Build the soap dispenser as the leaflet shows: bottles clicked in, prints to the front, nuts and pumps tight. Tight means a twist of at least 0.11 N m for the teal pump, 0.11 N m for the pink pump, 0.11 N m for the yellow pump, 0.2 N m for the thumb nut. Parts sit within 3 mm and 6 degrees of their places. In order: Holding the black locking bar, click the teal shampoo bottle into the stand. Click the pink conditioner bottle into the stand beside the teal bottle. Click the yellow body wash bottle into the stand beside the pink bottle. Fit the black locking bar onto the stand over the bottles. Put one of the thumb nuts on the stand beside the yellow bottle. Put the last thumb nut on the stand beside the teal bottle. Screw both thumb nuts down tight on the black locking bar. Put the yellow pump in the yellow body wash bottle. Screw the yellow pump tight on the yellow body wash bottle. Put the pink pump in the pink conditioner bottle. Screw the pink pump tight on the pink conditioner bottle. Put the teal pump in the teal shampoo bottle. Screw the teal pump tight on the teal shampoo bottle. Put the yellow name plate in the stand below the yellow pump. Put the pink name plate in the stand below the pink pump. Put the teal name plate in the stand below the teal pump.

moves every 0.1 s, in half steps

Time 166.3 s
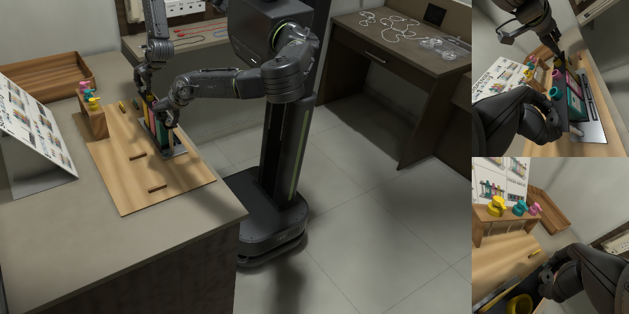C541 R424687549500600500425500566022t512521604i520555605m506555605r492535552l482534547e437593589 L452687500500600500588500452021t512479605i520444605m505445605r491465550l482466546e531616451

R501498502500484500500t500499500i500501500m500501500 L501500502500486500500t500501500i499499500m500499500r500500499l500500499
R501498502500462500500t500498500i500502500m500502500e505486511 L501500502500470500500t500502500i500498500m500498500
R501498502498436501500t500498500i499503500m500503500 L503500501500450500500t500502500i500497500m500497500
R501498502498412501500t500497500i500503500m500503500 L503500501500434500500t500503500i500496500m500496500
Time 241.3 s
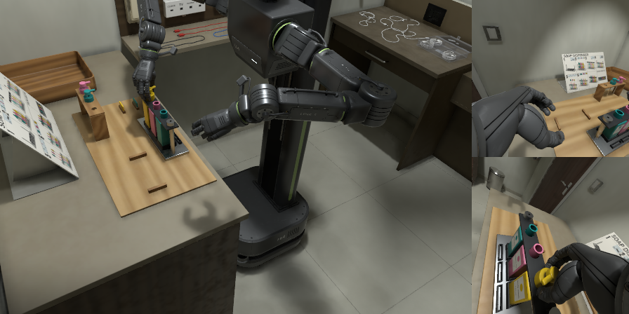C541 R431685536500600500475500403029t512516605i520558606m505558606r492534556l482533550e425612627 L484660458466576556586500552036t512485604i520437606m505437606r491466556l482467550e592635458

R502500504498526501500t501517496i499494498m500494497r500500498l500501498
R502498504498530501500t503527492i498490497m500490496l501500498
R502498504498532501500t503527491i498488496m500488495r500500497
R501498502500530500500t504527491i498487496m499487495l501501498
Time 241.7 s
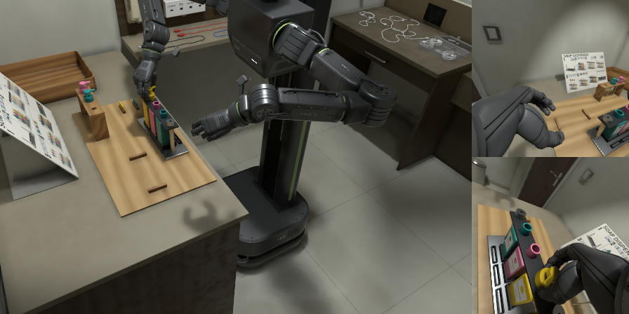C541 R431685536500600499460499409026t511520604i520557605m506558605r492534554l482533548e425614627 L484660459466576556586500552036t512485604i520437606m505437606r491466556l482467550e592635458

R500498500500530500500m499486495r500500498l501500498
R499498503501530502500t506526491i498487496r500500498
R499498503501530502500t507526491r500500498l500500498
R499498503500530500500
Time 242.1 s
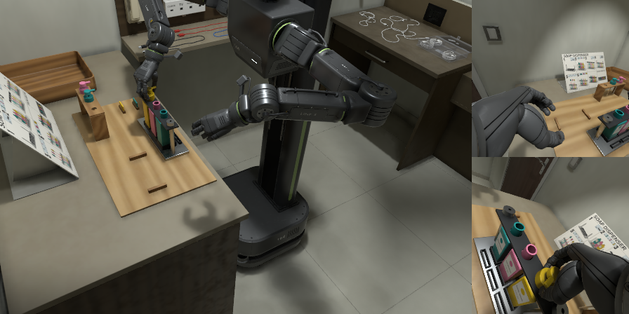C541 R431685536500600500446499416025t510520604i521557605m505557605r492533552l483533546e424615625 L484660458466576556586500552036t512485604i520437606m505437606r491466556l482467550e592635458

R501498502500528500500r500500498l500500498
R501498502500520500500
Rt507526491r500500498l500501498
hold
